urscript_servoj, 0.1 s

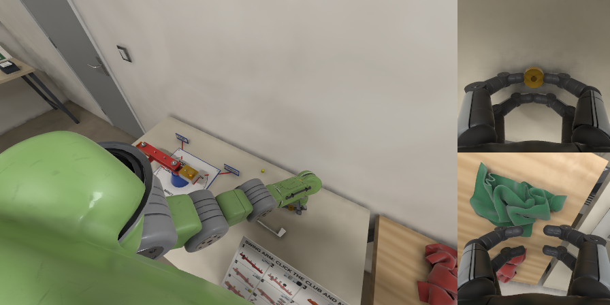R joints 72 -4 82 20 138 122 -42, 227 -645 195, 0 0 -100, -31 95 0, 28, tips 18 -22 130, 18 22 130, -18 22 130, -18 -22 130. L joints -32 33 21 16 24 -83 -17, 527 -78 1, 0 0 -100, -30 95 0, 22, tips 19 19 131, 18 -19 131, -18 -6 130, -18 6 130. Torso joints 817. Base. Camera 97 35 856, 52 31 -79, 51 -86 0
servoj([1.2578, -0.0646, 1.4397, 0.3461, 2.4092, 2.1317, -0.7415]) # right
rq_move(198) # right
set_thumb([0.018, -0.022, 0.130]) # right
set_index([0.018, 0.022, 0.130]) # right
set_middle([-0.018, 0.022, 0.130]) # right
set_ring([-0.018, -0.022, 0.130]) # right
servoj([-0.5511, 0.5738, 0.3666, 0.2811, 0.4163, -1.4455, -0.2990]) # left
rq_move(210) # left
set_thumb([0.019, 0.019, 0.131]) # left
set_index([0.018, -0.019, 0.131]) # left
set_middle([-0.018, -0.006, 0.130]) # left
set_ring([-0.018, 0.006, 0.130]) # left
set_torso([0.817])
set_base([0.000, 0.000, 0.0000])

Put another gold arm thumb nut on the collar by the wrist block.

servoj([1.2579, -0.0656, 1.4406, 0.3465, 2.4091, 2.1319, -0.7418]) # right
set_index([0.018, 0.023, 0.131]) # right
set_middle([-0.018, 0.022, 0.131]) # right
set_ring([-0.018, -0.022, 0.131]) # right
servoj([-0.5476, 0.5232, 0.4389, 0.2921, 0.4321, -1.4870, -0.2870]) # left
rq_move(240) # left
set_thumb([0.019, 0.008, 0.125]) # left
set_index([0.018, -0.003, 0.123]) # left
set_middle([-0.018, 0.007, 0.121]) # left
set_ring([-0.018, -0.007, 0.122]) # left
set_base([0.000, 0.000, -0.0002])
